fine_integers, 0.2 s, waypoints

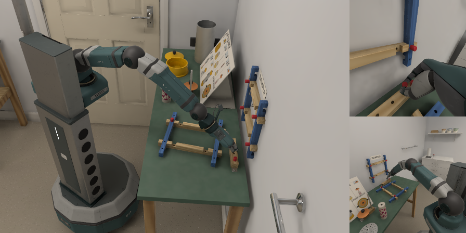R 202 -795 74, 51 -30 -81, -51 -86 0, 4, tips 15 34 124, 16 61 125, 7 44 67. Base. Camera -767 -1140 1095, 62 43 -65, 59 -81 2
20167,-79507,7371,27446,-7461,8915,350,1501,3392,12393,1581,6083,12543,658,4401,6737,0,0,0

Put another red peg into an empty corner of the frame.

19805,-77301,9371,27476,-7423,8956,0,1523,3752,12322,1606,5678,12430,651,4395,6714,1,0,-3
